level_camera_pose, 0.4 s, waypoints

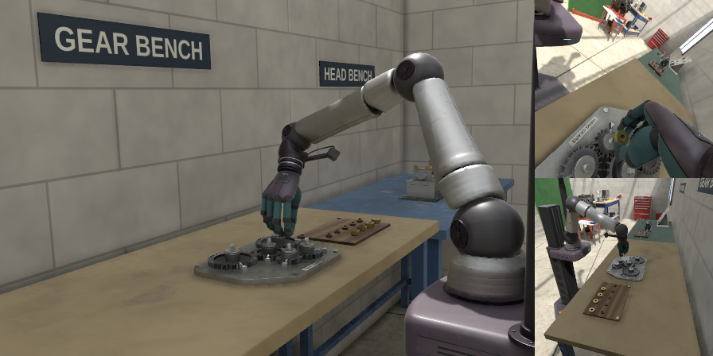R 39 296 1218, 0 100 1, -40 0 -92, 20, tips 15 28 124, 22 62 126, 4 63 125, -12 56 121, -27 58 109. Base. Camera 1241, 0 14 99, 100 3 0
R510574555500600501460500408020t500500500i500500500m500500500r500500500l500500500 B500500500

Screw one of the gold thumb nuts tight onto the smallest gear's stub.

R510576554500600500460500408006t502517495i499489496m500494498
